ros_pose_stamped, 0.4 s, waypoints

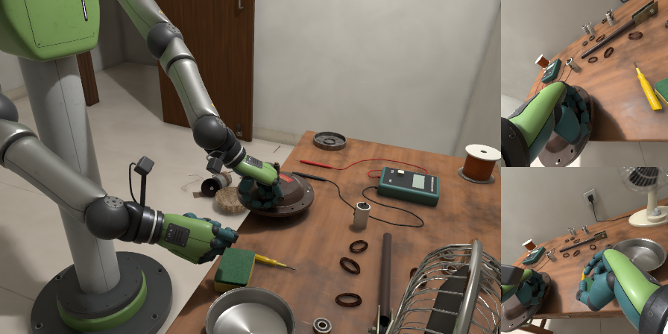R 731 -153 821, 8 86 -51, 100 -7 3, 5, tips 18 33 107, 18 61 108, 6 44 74, -10 40 66, -22 39 59. L 718 18 764, 8 5 -100, -86 -51 -9, 0, tips 18 -35 105, 19 -55 107, 6 -43 72, -10 -40 64, -22 -39 58. Camera 1103 -649 1318, -47 73 -50, 84 54 1
right_pose: {position: {x: 0.7313, y: -0.1526, z: 0.8208}, orientation: {x: -0.630, y: -0.596, z: -0.373, w: 0.329}}
right_gripper: {position: 0.0047}
right_thumb: {thumb_x: 0.0176, thumb_y: 0.0327, thumb_z: 0.1068}
right_index: {index_x: 0.0179, index_y: 0.0610, index_z: 0.1079}
right_middle: {middle_x: 0.0064, middle_y: 0.0436, middle_z: 0.0740}
right_ring: {ring_x: -0.0102, ring_y: 0.0405, ring_z: 0.0655}
right_little: {little_x: -0.0218, little_y: 0.0391, little_z: 0.0593}
left_pose: {position: {x: 0.7178, y: 0.0175, z: 0.7642}, orientation: {x: -0.868, y: 0.495, z: -0.023, w: 0.041}}
left_gripper: {position: 0.0000}
left_thumb: {thumb_x: 0.0177, thumb_y: -0.0351, thumb_z: 0.1054}
left_index: {index_x: 0.0191, index_y: -0.0548, index_z: 0.1075}
left_middle: {middle_x: 0.0060, middle_y: -0.0434, middle_z: 0.0720}
left_ring: {ring_x: -0.0099, ring_y: -0.0405, ring_z: 0.0643}
left_little: {little_x: -0.0215, little_y: -0.0395, little_z: 0.0583}

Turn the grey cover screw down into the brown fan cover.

right_pose: {position: {x: 0.7314, y: -0.1527, z: 0.8208}, orientation: {x: -0.629, y: -0.598, z: -0.373, w: 0.329}}
right_gripper: {position: 0.0048}
right_thumb: {thumb_x: 0.0177, thumb_y: 0.0318, thumb_z: 0.1068}
right_index: {index_x: 0.0180, index_y: 0.0614, index_z: 0.1078}
right_middle: {middle_x: 0.0063, middle_y: 0.0436, middle_z: 0.0737}
right_ring: {ring_x: -0.0102, ring_y: 0.0405, ring_z: 0.0657}
right_little: {little_x: -0.0216, little_y: 0.0390, little_z: 0.0592}
left_pose: {position: {x: 0.7192, y: 0.0172, z: 0.7650}, orientation: {x: -0.800, y: 0.599, z: -0.028, w: 0.038}}
left_thumb: {thumb_x: 0.0181, thumb_y: -0.0408, thumb_z: 0.1043}
left_index: {index_x: 0.0195, index_y: -0.0493, index_z: 0.1054}
left_middle: {middle_x: 0.0060, middle_y: -0.0434, middle_z: 0.0694}
left_ring: {ring_x: -0.0099, ring_y: -0.0414, ring_z: 0.0611}
left_little: {little_x: -0.0206, little_y: -0.0405, little_z: 0.0550}
